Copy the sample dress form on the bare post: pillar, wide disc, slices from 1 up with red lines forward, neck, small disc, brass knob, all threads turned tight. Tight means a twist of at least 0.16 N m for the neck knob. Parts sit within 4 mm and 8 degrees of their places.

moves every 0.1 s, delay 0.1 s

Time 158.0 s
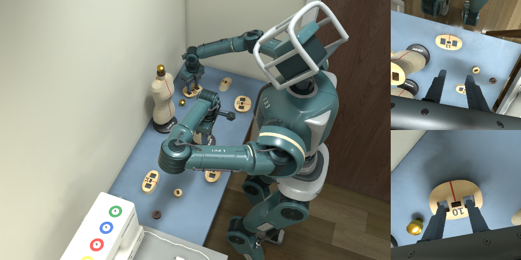C551 R497886625499600500577501564038e564801609 L510824498500600500465500406035e484755429

R500509500
hold
R500501500500500500462
hold
hold
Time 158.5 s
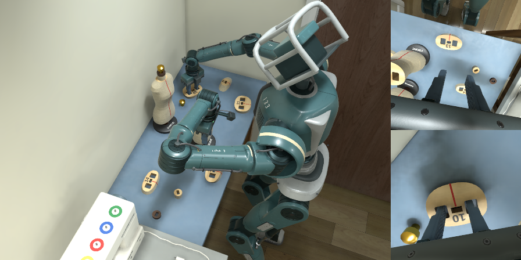C551 R497890625499600500577501564036e563803607 L510824498500600500465500406035e484755429

hold
R500499500
R500493500
R500485500500501500500
R500471495500507500500
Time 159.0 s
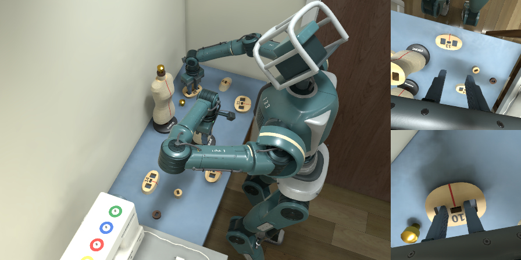C551 R497889625499600500577501564029e563802608 L510824498500600500465500406035e484755429

R500459488500514500500e513479516
R501450480500522500500e515474517
R503447474500529499500
R504446470500534499500
R504448469500536499500
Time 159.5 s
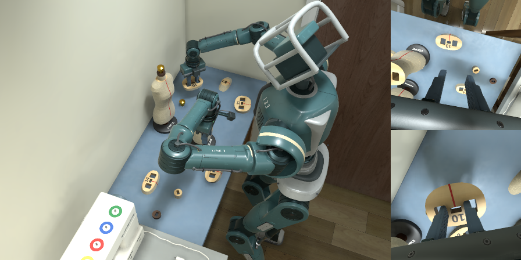C551 R497868618499600501592501539029e570792615 L510824498500600500465500406035e484755429

R504450468499537500500
R504453469499537500500
R504454470500537499500e500483503
R504455470500537499500
R504456469499537499500
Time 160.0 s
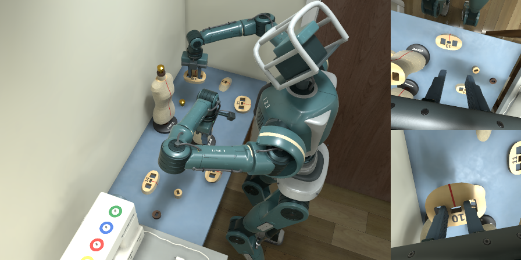C551 R499842602499600501597501475029e573784618 L510824498500600500465500406035e484755429

R504457469499537500500
R504457469500536500500
R505457468500536500500
R505458466500537500500
R506459465499537500500e485482494
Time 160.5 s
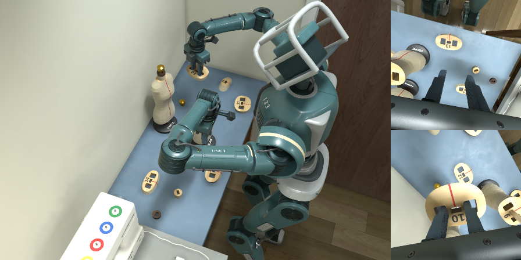C551 R502820586500600500562501421029e569777618 L510824498500600500465500406035e484755429

R506459462499537500500e483473491
R507460460499536500500e482468489
R508467455500535500500e483464487
R509476453500533500500e482470485
R509489455499527500500e482482485
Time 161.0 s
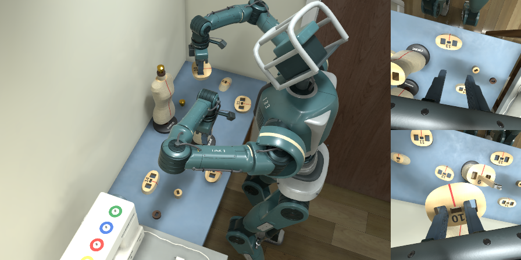C551 R505799565499600500502500400029e560763613 L510824498500600500465500406035e484755429

R507501462499521500500
R505509470499516500500
R503511477499512500500
R502512487500507500500
R501512495
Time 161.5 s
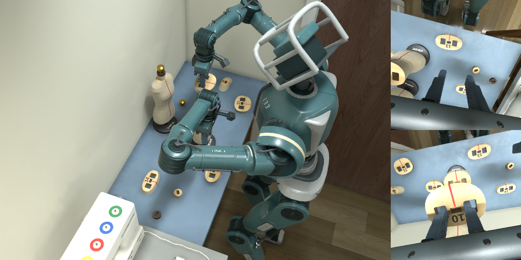C551 R508799547499600499466499406029e552758607 L510824498500600500465500406035e484755429

R500508499
hold
hold
R500500500
R500500501500500500508
R500502501
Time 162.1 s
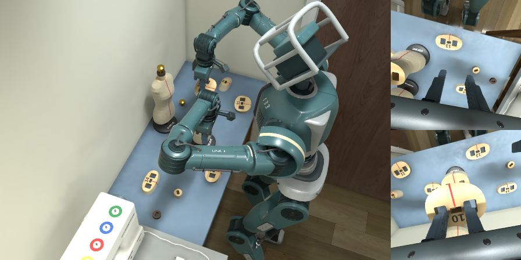C551 R509803545499600499464499407029e551760606 L510824498500600500465500406035e484755429

R500504501
R500508500
R500511500
R500513500
R501513500499500499500
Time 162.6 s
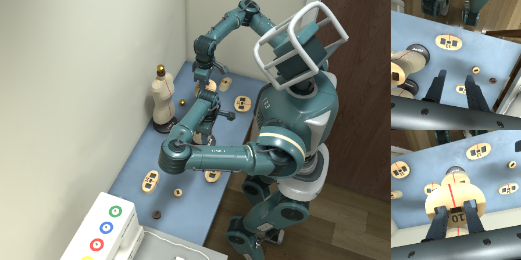C551 R509806546499600499464499407029e551762607 L510824498500600500465500406035e484755429

R501515500498500495500
R500519500496500490500
R500521499493500481500
R501522499490500473500
R502524499488500468508
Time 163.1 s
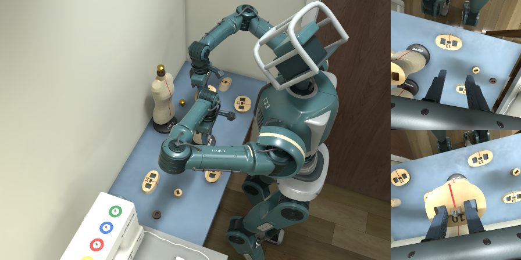C551 R509814545514599493464499407030e549767606 L510824498500600500465500406035e484755429

R502525499488500469500
R502530499492500479500
R501533499496500490500e493517491
R501533500499500498500
R501531500501500501500
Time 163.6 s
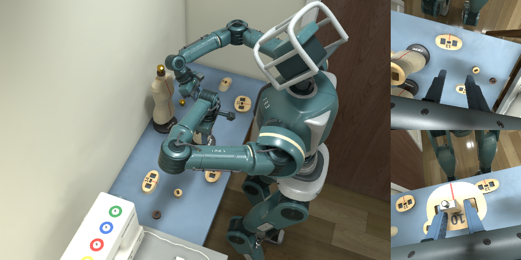C551 R509828545553582478463499407030e542780599 L510824498500600500465500406035e484755429

R501524500
R500516499
R500508499500500501500
hold
R500501500
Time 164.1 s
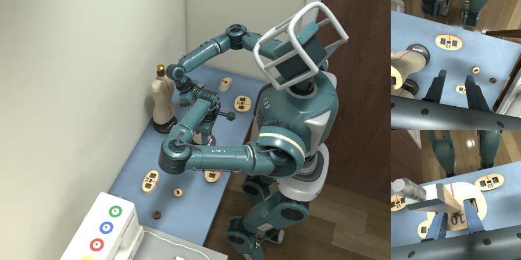C551 R509839545552583479463499407030e542784598 L510824498500600500465500406035e484755429

R500501500
R500500500
hold
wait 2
R500500500500500500510
R500500500500500500508
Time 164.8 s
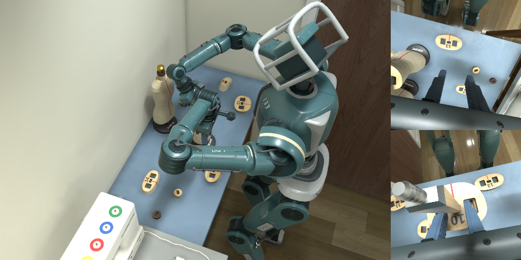C551 R509839545551583479463499407031e543784598 L510824498500600500465500406035e484755429

hold
hold
hold
R497496501
R494491502
R489482505
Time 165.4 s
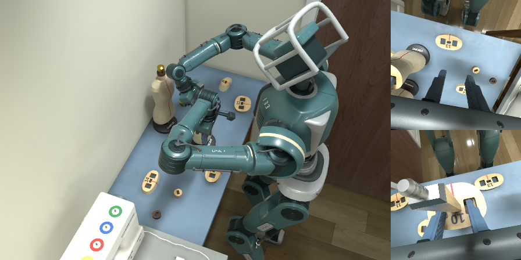C551 R508838546551583479463499407037e542784598 L510824498500600500465500406035e484755429

R485473509
R486473521e498479501
R493480533500499500500e506477509
R502492544501499501500e516484518
R510502549501498503500
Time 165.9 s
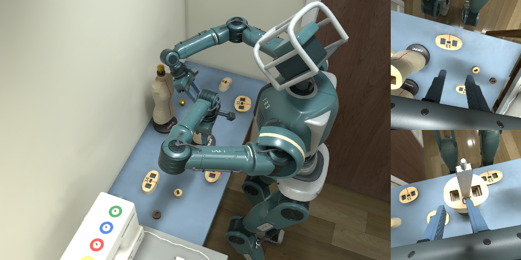C551 R503827556551583479464499407037e542776599 L510824498500600500465500406035e484755429

R516512550501497504500
R520519547501497504500
R524525543502497504500
R527528539502496504500
R529530534502496504500e534505519
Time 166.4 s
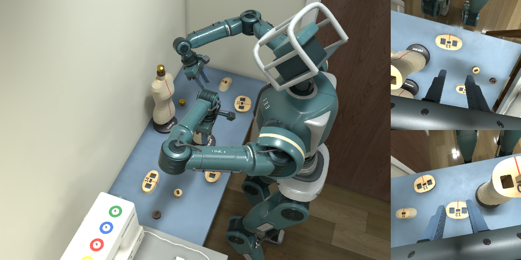C551 R513835580546588484468499405037e557776611 L510824498500600500465500406035e484756429

R531533531502497505500
R533535527502497505500
R535537523501496505500
R536537519501496505500
R537536516501497505500
